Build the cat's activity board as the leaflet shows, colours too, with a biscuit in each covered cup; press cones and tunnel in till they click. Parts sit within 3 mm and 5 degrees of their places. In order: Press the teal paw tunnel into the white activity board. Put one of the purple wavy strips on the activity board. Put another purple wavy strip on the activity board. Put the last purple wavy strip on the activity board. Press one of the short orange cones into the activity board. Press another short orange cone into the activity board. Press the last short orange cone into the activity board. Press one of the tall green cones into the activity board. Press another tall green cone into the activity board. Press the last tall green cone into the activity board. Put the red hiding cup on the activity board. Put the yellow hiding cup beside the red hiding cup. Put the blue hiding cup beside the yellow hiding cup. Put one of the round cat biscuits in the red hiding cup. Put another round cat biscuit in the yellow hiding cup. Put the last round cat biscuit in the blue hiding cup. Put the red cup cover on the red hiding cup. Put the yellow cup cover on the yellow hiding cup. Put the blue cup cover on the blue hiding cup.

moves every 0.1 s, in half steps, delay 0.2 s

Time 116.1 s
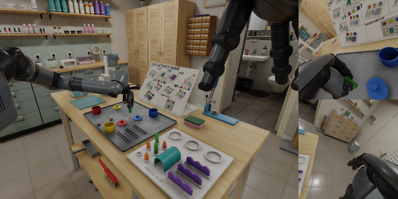C522 R539511300501600500599499512096t517487622i529606623m506607625r482607621e459494230 L478594458500600500489500401004t516463622i525441625m506443624r487458557e380550445

L526492405498524499500
L525494403498524499500e563518488
L524496405500524500500e566514486
L522496404500526500500e567520483
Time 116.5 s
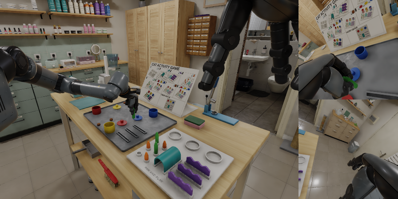C522 R539511300501600500599499512096t517487622i529606623m506607625r482607621e459494230 L485592437500600500470500404004t516463622i525441625m506443624r487458556e386554443

L518496403498526499500e567522478
L516496404498524499500e566522474
L516496404498524499500e567520470
L514500401498526499500e568520468
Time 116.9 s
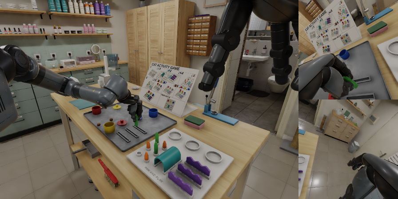C522 R539511300501600500599499512096t517487622i529606623m506607625r482607621e459493230 L490591416500600500453500412004t516463622i525441625m506443624r487458556e396557440

L513500401498526499500e567520466
L511502400500526500500e568518462
L508504401500524500500e564516460
L506506413498522499500e557514462
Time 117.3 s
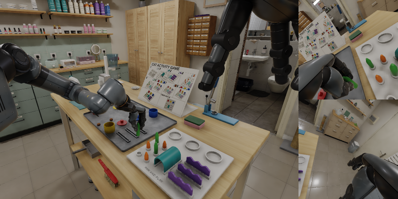C522 R539511300501600500599499512096t517487622i529606623m506607625r482607621e459493230 L494590394500600500436500423005t516463622i525441625m506443624r487458556e406561434

L503510429497518501500t507464481i498523489r500499500e547510467
L501514454498512499500
R496500501 L498516476500508500500
L497514490
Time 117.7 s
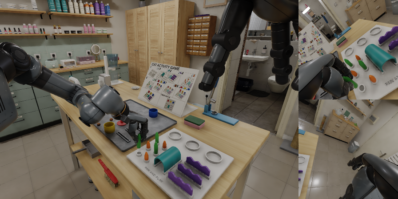C522 R539511300501600500599499512096t517487622i529606623m506607625r482607621e459493230 L495592378500600500426500432005t516463622i525441625m506443624r486458556e413564428

L496506499498500499500
hold
hold
L498500499
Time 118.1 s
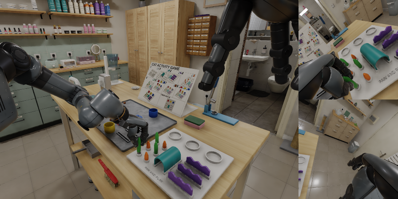C522 R539511301501600500599499512096t517487622i529606623m506607625r482607621e459494230 L495594377500600499426500433005t516463622i525441625m506443624r486457556e413564428

hold
L496504499503500499500
L495506496506500496500
L494508494507500492500
L494508494509500492500
L495508496506500494500
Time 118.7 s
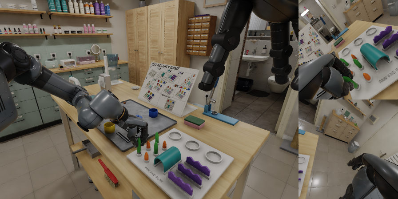C522 R539511301501600500599499512096t517487622i529606623m506607625r482607621e459494230 L495594377502600502426503433004t516463622i525441625m506443624r486457556e413564428

L496508499
L497510503
L497510503
L497508503
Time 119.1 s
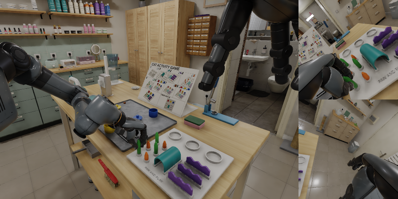C522 R539511300501600500599499512096t517487622i529606623m506607625r482607621e459494230 L495596376506600505426508433004t516463622i525441625m506443624r486457556e413565427

L497506501
L498506499
L497506497
L497506497
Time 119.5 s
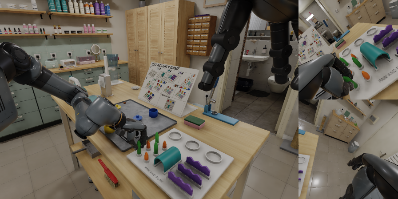C522 R539511300501600500599499512096t517487622i529606623m506607625r482607621e459494230 L495597377506600505426508433004t516463622i525441625m506443624r486457556e412565428

hold
hold
hold
L496512499
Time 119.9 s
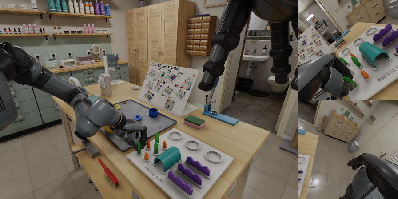C522 R539511301501600500599499512096t517487622i529606623m506607625r482607621e459494230 L495598377506600505426508433005t516463622i525441625m506443624r486457556e412565427

L496524499t507465482
L496528499
L496534499
L496534499t506463479i498521490m500519489
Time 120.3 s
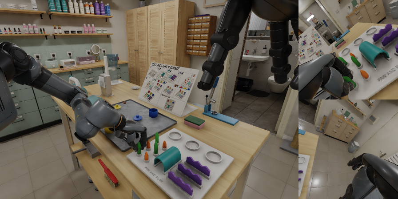C522 R539511300501600500599499512096t517487622i529606623m506607625r482607621e459493230 L495599377507600506426509433004t517464622i525441624m506443624r486457556e412565427

L498532499
L498522499
L498512499
L498502499
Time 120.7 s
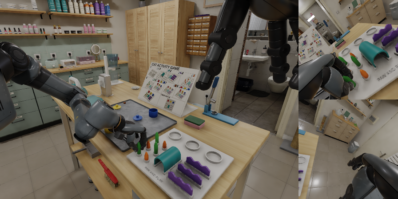C522 R539511300501600500599499512096t517487622i529606623m506607625r482607621e459494230 L495599377507600506426509433004t517463622i525441624m506443624r486457556e411566427

L498496499e520492496
L498496499
L498496499
hold
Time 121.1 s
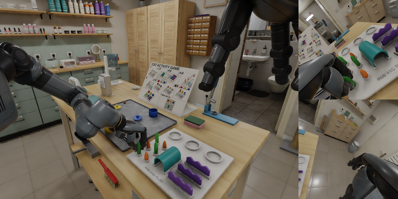C522 R540511301501600500599499512096t517487622i529606623m506607625r482607621e459494230 L495599377506600505426508433005t516463622i525441624m506443624r486457556e412565428

L497496501
Lt504472487i499517493m500515492
Lt501490497i500506499m500505498
R496500501 Lt500501500i500499500m500499500
Li500499500
Lt500501499i500498499m500498499
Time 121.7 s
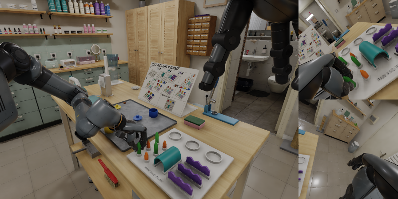C522 R540511301501600500599499512096t517487622i529606623m506607625r482607621e459494230 L495598377506600505426508433007t516465623i525440625m506442625r486457556e412565428

Lt500501499i500498499m500498499
Lt500504500i501494500m500493500r500501502
R495502496 L497502497t500506501m500492500r500501505
Li500497500m500495500r500501505
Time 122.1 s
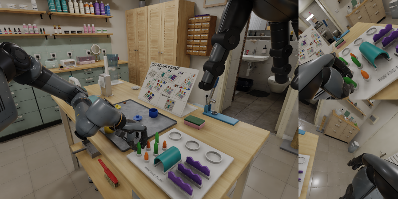C522 R539511301501600500599499512096t517487622i529606623m506607625r482607621e459493230 L495598377506600505426508433013t516467622i525437624m506439624r486458557e412565428

Lr500501505
L496500499r500501505
L496490499r500501505
L498474499t501500500
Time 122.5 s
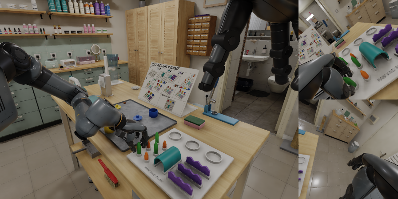C522 R539511300501600500599499512096t517487622i529606623m506607625r482607621e459494230 L495598377506600505426508433022t516472623i525434624m506433624r487459563e412565428

L497456501
L496442507502496501500t500504500i500496500m500496500
L496440537502486501500t500509500i501491500m500491500
L493448570499478502500t500515500i501486500m500486500e505480516
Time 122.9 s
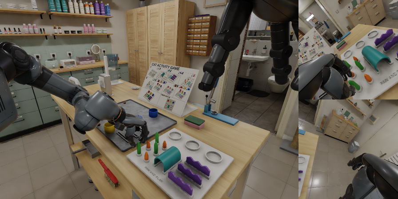C522 R539511300501600500599499512096t517487622i529606623m506607625r482607621e459494230 L495588377506600505427508432023t517473623i525433624m506433624r487460567e414564428

L487466588499476502500t500517500i502483500m500483500e489478526
L484480598500474500500t500515500i501485500m500485500e478482526
L479490599500474500500t500510500e473484525
L474494597499474502500e471486522
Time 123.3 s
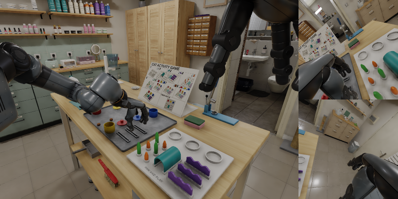C522 R539511300501600500599499512096t517487622i529606623m506607625r482607621e459494230 L493580396504600505440507420059t517491623i527415624m506415624r487460567e409560434

L469496597499472502500e470486519
L465500596500472500500
L459502596500474500500
L452504591499474502500
